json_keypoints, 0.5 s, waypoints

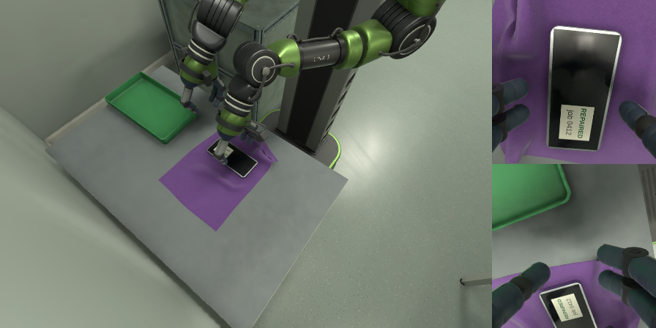R 419 -99 89, 0 0 -100, -97 24 0, 38, tips 0 -28 145, 12 27 146, -12 27 147. L 458 39 50, 0 0 -100, 100 -1 0, 72, tips 0 45 145, 12 -44 146, -12 -44 147. Base. Camera 730 287 619, -39 -30 -87, -62 78 0
{"right": {"points": [419.7, -98.8, 209.1, 447.5, -106.2, 89.1, 391.4, -92.3, 89.1], "thumb": [0.0, -28.1, 145.5], "index": [11.5, 26.7, 146.3], "middle": [-11.5, 26.9, 146.5]}, "left": {"points": [458.8, 39.4, 169.6, 504.5, 38.3, 49.5, 412.5, 39.4, 49.7], "thumb": [0.0, 45.3, 145.1], "index": [11.5, -43.8, 146.4], "middle": [-11.5, -43.6, 146.6]}, "base": [0.0, 0.0, 0.000]}

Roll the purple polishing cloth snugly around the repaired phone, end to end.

{"right": {"points": [390.6, -50.1, 179.7, 419.1, -54.9, 59.7, 362.0, -46.4, 59.7], "thumb": [0.0, -28.2, 145.2], "index": [11.5, 26.5, 146.6], "middle": [-11.5, 26.7, 146.9]}, "left": {"points": [407.1, 114.8, 179.8, 452.6, 121.0, 59.8, 361.3, 108.6, 59.9], "thumb": [0.0, 44.4, 145.1], "index": [11.5, -43.6, 146.4], "middle": [-11.5, -43.9, 146.5]}}
